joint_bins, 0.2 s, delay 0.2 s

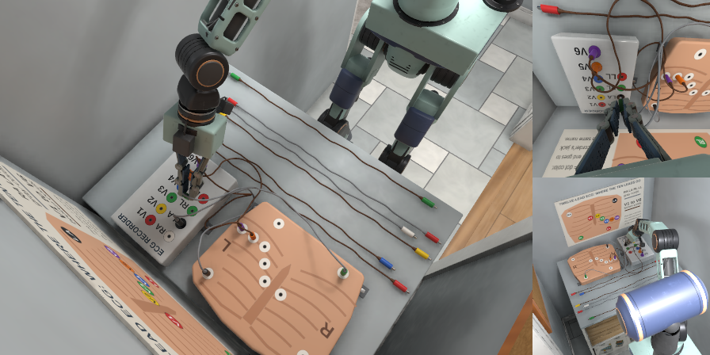R joints 22 42 8 85 10 27 -41, 706 -152 133, 47 4 -88, -26 96 -10, 11. Torso joints 394. Base. Camera 800 171 828, -28 -28 -92, -61 79 -5

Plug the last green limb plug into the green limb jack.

135 134 137 131 133 116 125 0 128 128 128 128
